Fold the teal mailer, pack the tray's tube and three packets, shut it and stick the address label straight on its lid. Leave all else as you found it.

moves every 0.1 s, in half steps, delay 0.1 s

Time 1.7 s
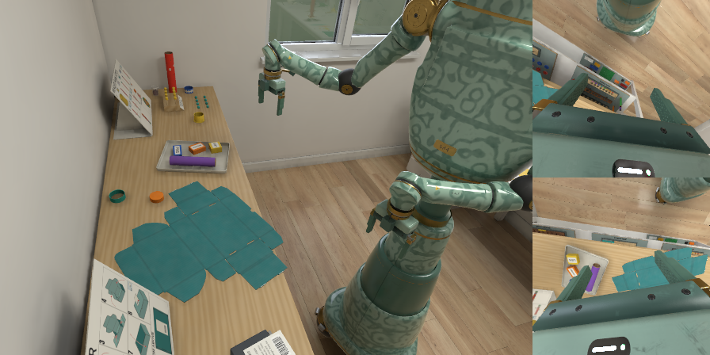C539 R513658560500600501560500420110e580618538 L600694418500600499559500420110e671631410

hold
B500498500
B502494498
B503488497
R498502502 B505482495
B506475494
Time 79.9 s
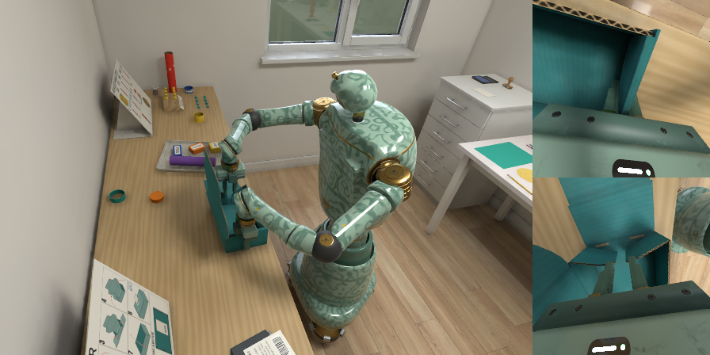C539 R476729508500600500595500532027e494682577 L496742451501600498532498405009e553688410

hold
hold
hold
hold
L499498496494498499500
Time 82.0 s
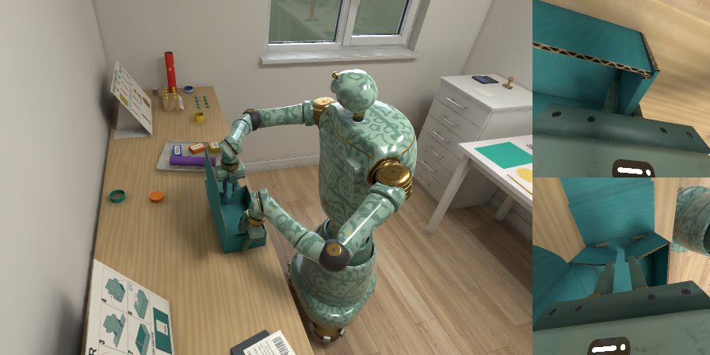C539 R477729508500600500595500532026e494682577 L493742450472595490532500405010e559693406

L492516497488500530500
L496524499492500517500
L500528500
L502532500
L502534502497500507507
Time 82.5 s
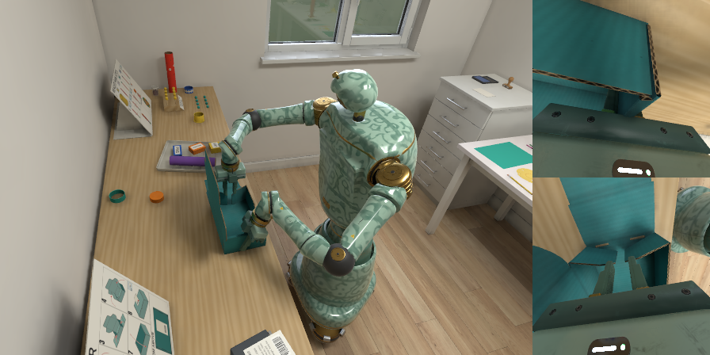C539 R477729508500600500595500532026e494682577 L491741449458590486533500405010e562696404

L502526502
L502518502
L502516502
hold
hold
R501492504 L502512502
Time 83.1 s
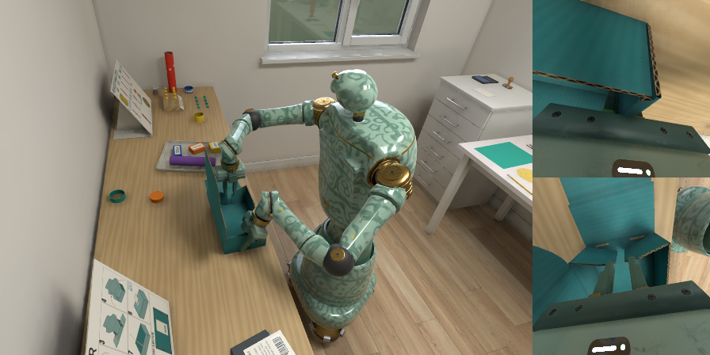C539 R477729508500600500595500532026e494682577 L491741449458590486533500405010e562696404

R501478506 L502508502
R499466506 L502506502
R499464504500504500506 L502504500
R497478508498522498500 L503504495
R496492517498540498505 L505506491
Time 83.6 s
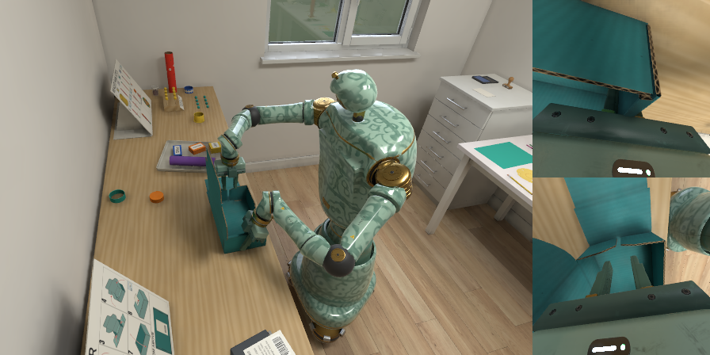C539 R476722509500600500596500530032e493678578 L491741449456589485532500405010e563696404

R493498521500550498500 L504506487
R493500521499552496506 L504506485
R493500519497554496500 L504506483
R493500519498552498506e503496522 L502506486
R493500519500552498500e503496520 L502506486
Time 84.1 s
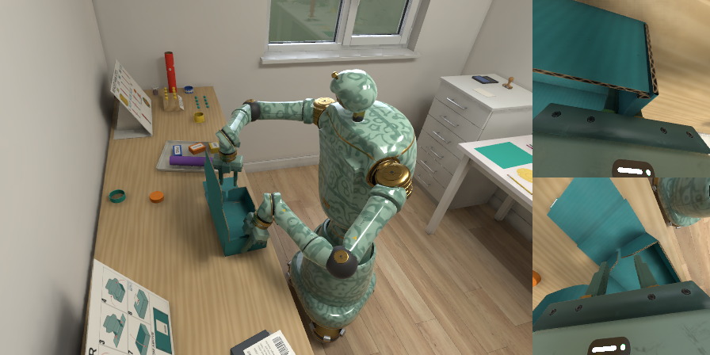C539 R474722514502600498599498484050e494674583 L492740446457589485533500406009e564695402

R495500521499552496505 L504506485
R495500521499552496500 L504508483
R493500521497552496506 L502506484
R493502521498552498500 L502506484
R491504524500552498506 L504506485
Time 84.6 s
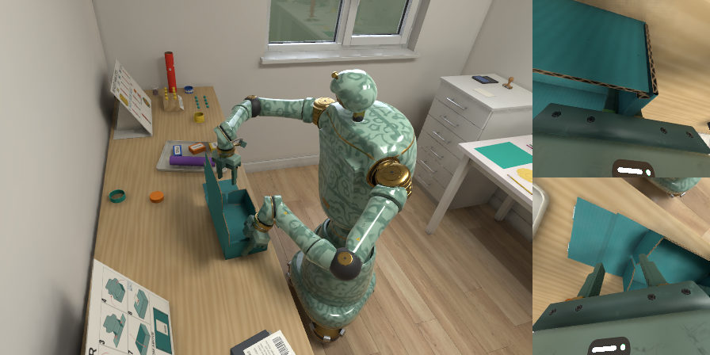C539 R473722520503600496580495441061e494672589 L493740443457589485533500406009e566695400

R490508528499552496500 L504508485
R489512532497550496503 L504508485
R488524540498544498500 L502510486
R486534544500534498500 L502512488
R485542547500520498500 L502516488
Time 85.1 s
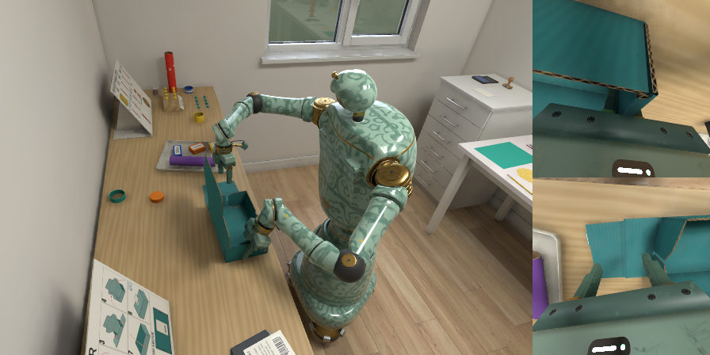C539 R470726529503600494548493412070e497671597 L493741440457589485533500406010e569695398

R484544543500506500500 L503518492
R490530528 L503518492
R497510508
hold
hold
